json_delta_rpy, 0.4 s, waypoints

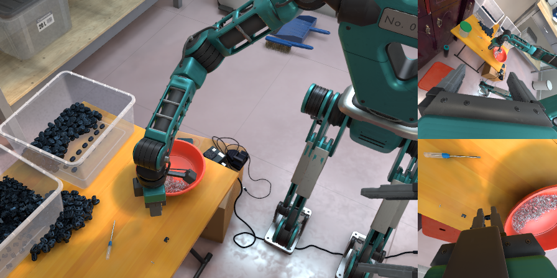R 424 -407 41, 5 -1 -100, -74 -67 -3, 17. L 469 42 426, 1 -77 -63, -85 -34 41, 94. Camera 833 -17 954, -56 -32 -76, -51 86 1

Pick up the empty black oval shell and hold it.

{"right": {"position": {"x": 4.4, "y": 8.8, "z": 27.1}, "rotation": {"roll": -1.0, "pitch": -4.5, "yaw": 4.5}, "grip": 0.00}, "left": {"position": {"x": -5.5, "y": -9.1, "z": -13.8}, "rotation": {"roll": -4.9, "pitch": -1.5, "yaw": 3.1}, "grip": 0.57}}
